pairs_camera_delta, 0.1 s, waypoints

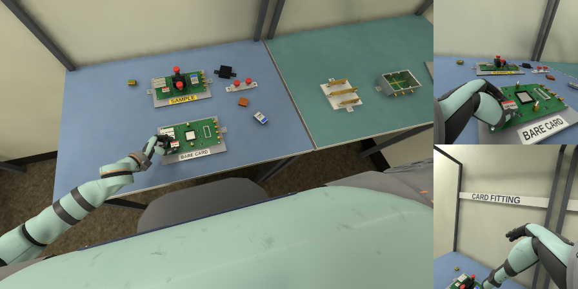R 174 -302 278, -75 21 63, -27 -96 0, 81, tips 13 -10 103, 18 89 104, 3 90 105. L -147 4 627, 77 7 63, 23 89 -38, 4, tips 13 -30 102, 13 -57 103, 5 -38 53. Base. Head -14 63. Camera 609, 1 -39 -92

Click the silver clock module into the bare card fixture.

R: position x=-1 y=+0 z=+1 rotation rx=+0.0 ry=+0.1 rz=+0.0 | L: position x=-2 y=-4 z=-4 rotation rx=+0.0 ry=-0.2 rz=-0.1 grip=-4 thumb thumb_x=+8 thumb_y=-42 thumb_z=-35 index index_x=+12 index_y=+48 index_z=-36 middle middle_x=+0 middle_y=+1 middle_z=+2 | base forward=+0 left=+0 turn_left=+0.0 | head pan=+0.2 tilt=-0.3
